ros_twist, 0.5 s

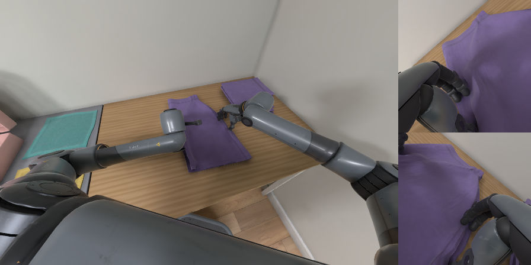R 594 -3 18, -4 10 -99, 71 70 4, 64, tips 17 6 123, 27 86 125, 6 87 125, -16 83 121. L 484 212 19, 3 1 -100, -85 -52 -3, 47, tips 16 -15 124, 26 -79 125, 6 -79 125, -15 -79 121. Base. Head 14 52. Camera 121 18 520, 60 15 -79, 24 -97 0

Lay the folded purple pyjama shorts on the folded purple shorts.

right_twist: {linear: {x: 0.009, y: 0.009, z: 0.001}, angular: {x: 0.00, y: -0.01, z: 0.00}}
right_gripper: {position: 0.051}
right_thumb: {thumb_x: 0.000, thumb_y: 0.016, thumb_z: -0.001}
right_index: {index_x: -0.001, index_y: -0.011, index_z: 0.000}
right_middle: {middle_x: 0.000, middle_y: -0.006, middle_z: 0.000}
right_ring: {ring_x: 0.001, ring_y: -0.004, ring_z: 0.000}
left_twist: {linear: {x: 0.004, y: 0.004, z: 0.001}, angular: {x: 0.00, y: -0.03, z: 0.00}}
left_gripper: {position: 0.012}
left_thumb: {thumb_x: 0.003, thumb_y: -0.055, thumb_z: -0.012}
left_index: {index_x: -0.003, index_y: 0.034, index_z: -0.006}
left_middle: {middle_x: 0.000, middle_y: 0.017, middle_z: -0.004}
left_ring: {ring_x: 0.002, ring_y: 0.014, ring_z: 0.000}
cmd_vel: {linear: {x: 0.000, y: 0.000}, angular: {z: 0.000}}
head: {pan: 0.00, tilt: 0.00}
